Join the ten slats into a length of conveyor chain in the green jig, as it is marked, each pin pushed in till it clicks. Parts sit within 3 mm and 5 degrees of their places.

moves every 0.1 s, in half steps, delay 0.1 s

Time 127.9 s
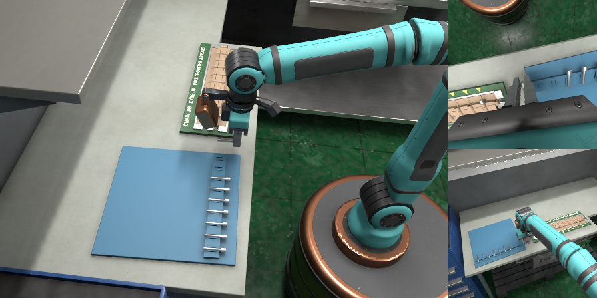C547 R522715458500600499493499400009

R531504654
R527510652502504500500
R522518645
R509528614
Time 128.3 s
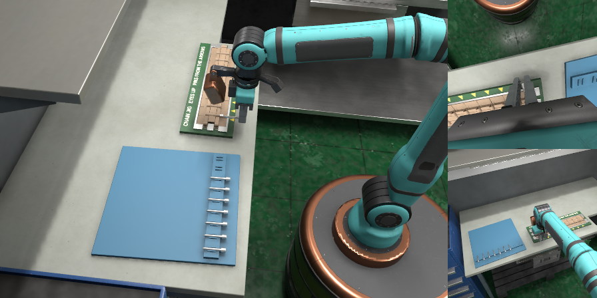C547 R526716482500600499491499400009

R499534578
R494528541
R496516518
hold
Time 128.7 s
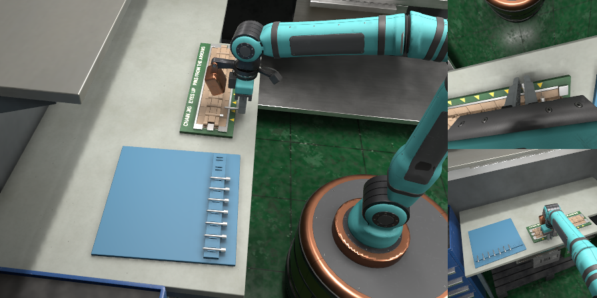C547 R526721494500600500491500400009

hold
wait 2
R496498500
R490498501
R482498502500500498500
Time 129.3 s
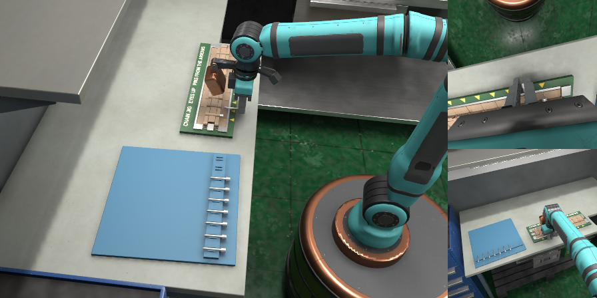C547 R526721495500600500491500400009

R478500502
R470500503
R466498503
R462496503
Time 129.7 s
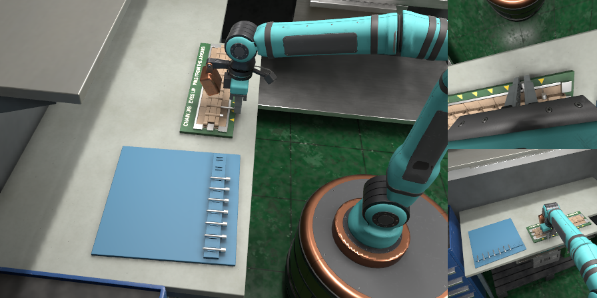C547 R523721495501600500491500400009

R460498504
R466498503
R470498503
R474498502
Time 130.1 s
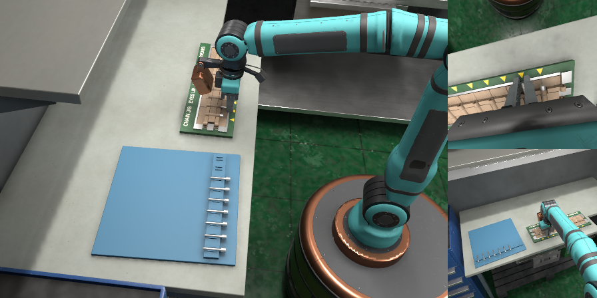C547 R517721496502600500491500400009

R480498502
R484498501
hold
hold
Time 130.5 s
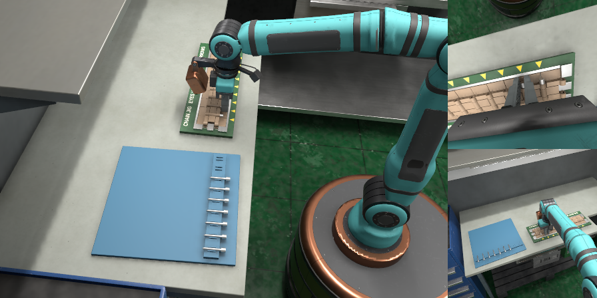C547 R514721496502600500491500400009

hold
R500498500
R504498500
R506498499
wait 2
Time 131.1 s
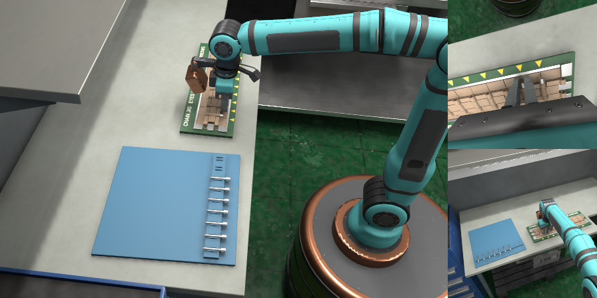C547 R514721496502600500491500400009

R504498500500500502514
hold
hold
hold
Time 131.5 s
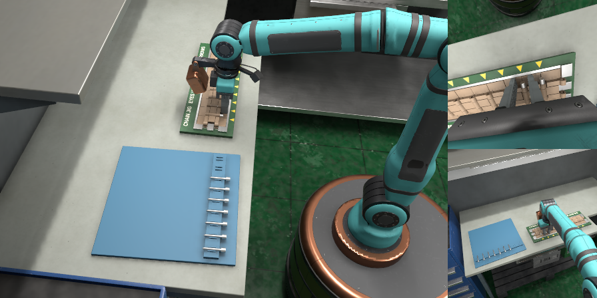C547 R514721496501600500491500400023

hold
hold
R502482498
R501468494
R504456474
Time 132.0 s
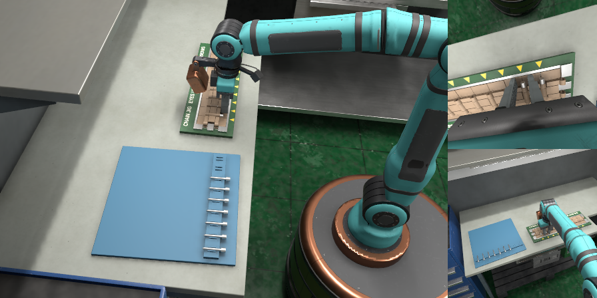C547 R514720496501600500491500400023

R505456447
R508466411500498500500
R509478381500496500500
R510488363500494500500
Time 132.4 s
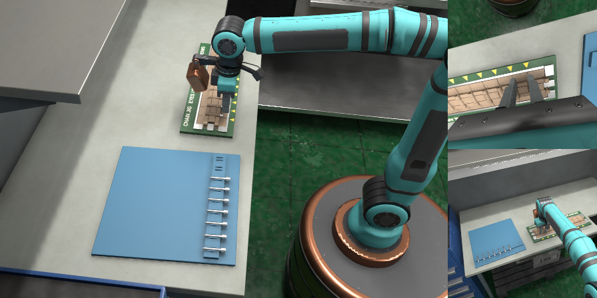C547 R515714487501600500491500400023

R512494355
R513496351498496502500
R512498351498496502500
R513498349498496502500
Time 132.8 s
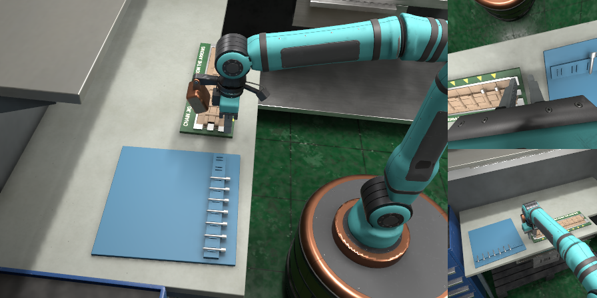C547 R516713465500600501494501400023

R511498349498494500500
R510500353
R510504361498496500500
R508512390
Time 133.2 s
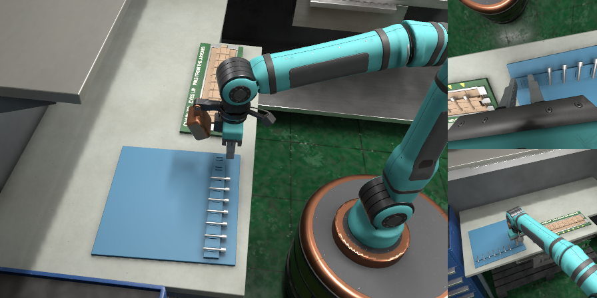C547 R517713442500600501497501400023

R507518420
R505516454
hold
hold
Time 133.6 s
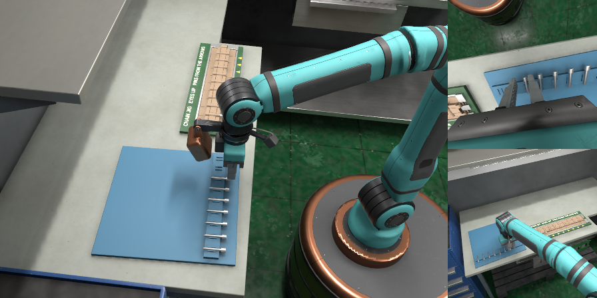C547 R518716430500600500497500400023

hold
R502498500
hold
R502500500
R500510500500502500500
R500520500500506500500
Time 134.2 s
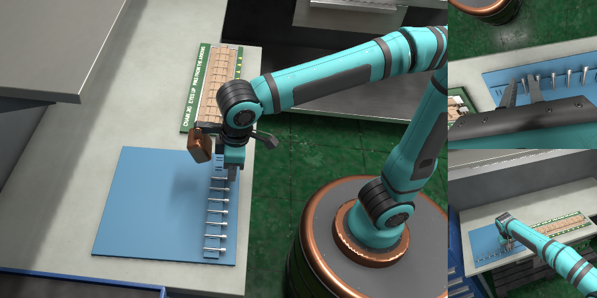C547 R518716429500600500497500400023

R500528500
R500528500
R502520500
hold
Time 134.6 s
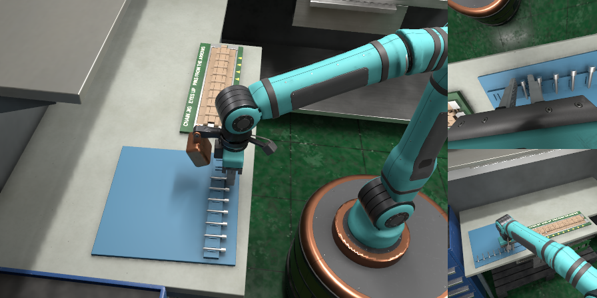C547 R518721429500600500495500400023

hold
hold
R502498500500500500477
hold
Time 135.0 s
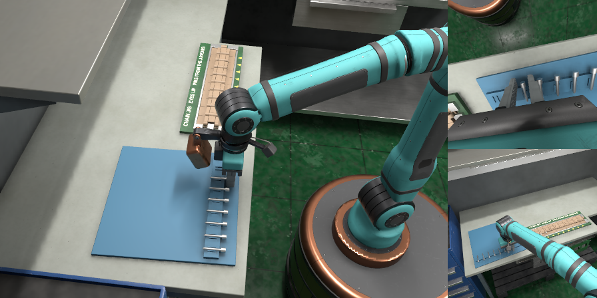C547 R518722429500600500495500400021

hold
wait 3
R500484502
R502468506
R505458524
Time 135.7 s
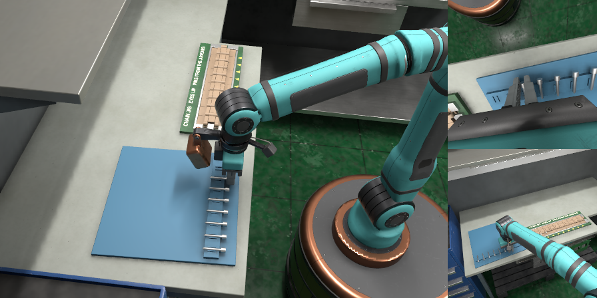C547 R518721429500600500495500400009

R511458552
R515468587
R520480615500502500500
R523490635
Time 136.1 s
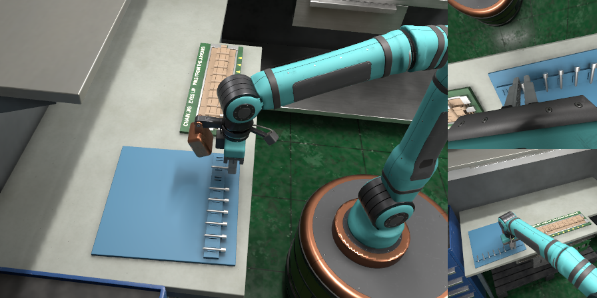C547 R519716435500600500495500400009

R526496643502504500500
R527498647
R525500647
R526500649
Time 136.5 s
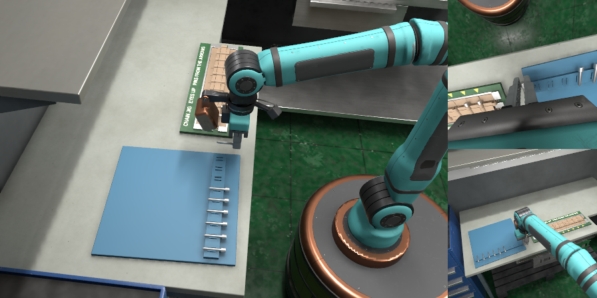C547 R522715456500600499493499400009

R527502648502502502500
R527502648
R525502647502502500500
R519510643502502500500
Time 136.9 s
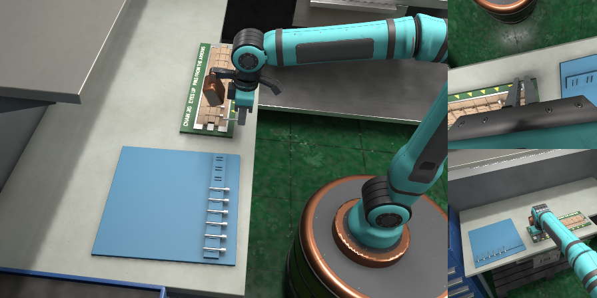C547 R526715479499600499492499400009

R513518633
R503528604
R496532569
R493526537
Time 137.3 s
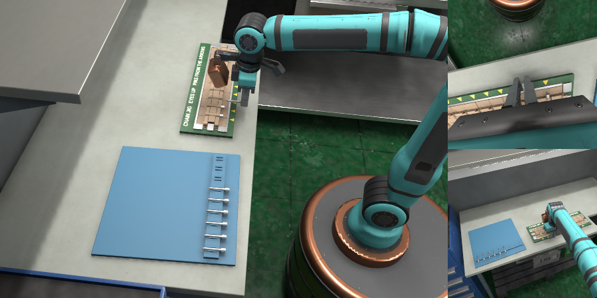C547 R528717500499600499491499400009

hold
hold
hold
hold
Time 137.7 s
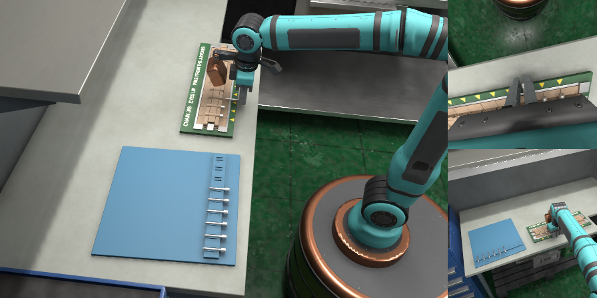C547 R527721504500600500491500400009

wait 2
R496498498500498498500
R490496499500496498500
R482496500
R478496502
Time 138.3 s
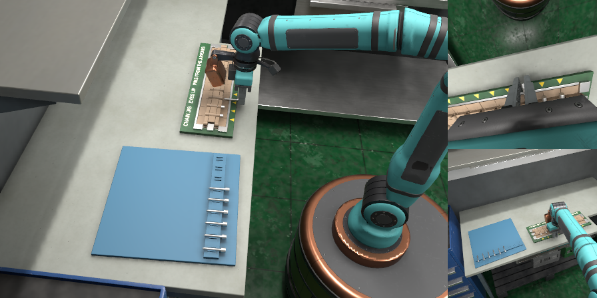C547 R526721504500600500492500400009

R472498502
R466498502
R462498503
R460498503
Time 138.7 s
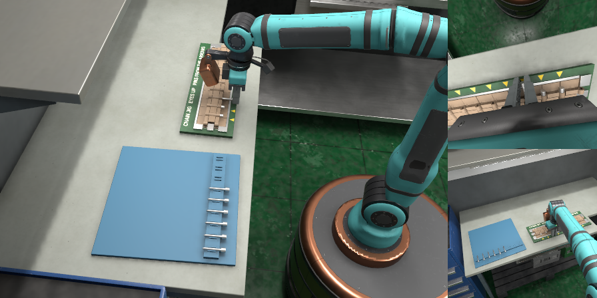C547 R521721505501600500493500400009

R466498502
R472498502
R476498502
R480498501
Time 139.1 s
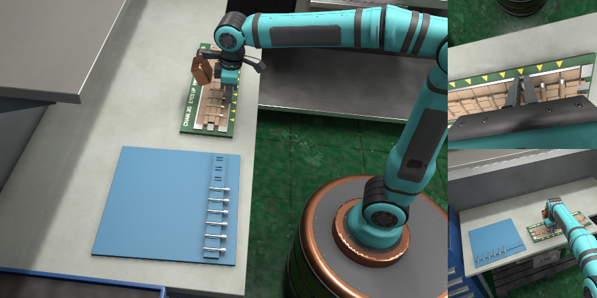C547 R516721505501600500493500400009

hold
hold
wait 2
R500500498
R504500498
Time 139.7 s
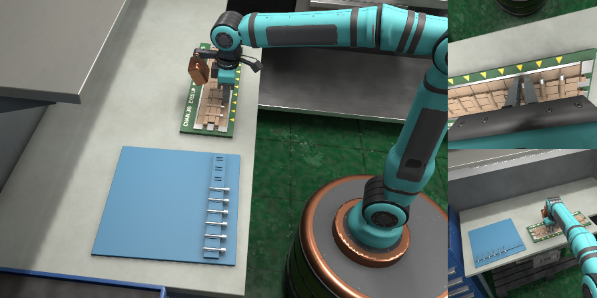C547 R515721505502600500493500400009

hold
hold
R504498500
hold
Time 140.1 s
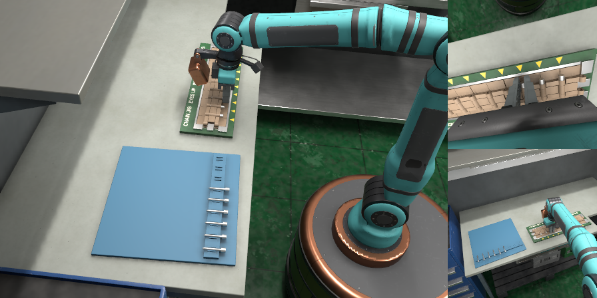C547 R515721505501600500493500400009

hold
R504498500500500500514
hold
hold
hold
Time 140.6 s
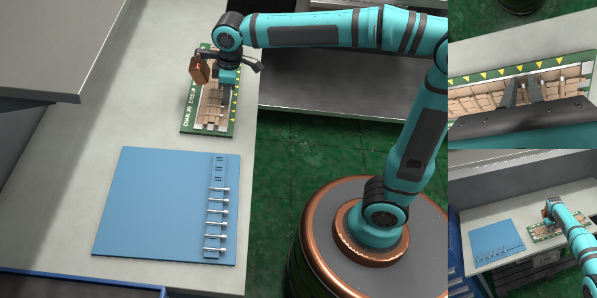C547 R515721505501600500493500400023

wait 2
R502482498
R502468494
R502458478
R503456454
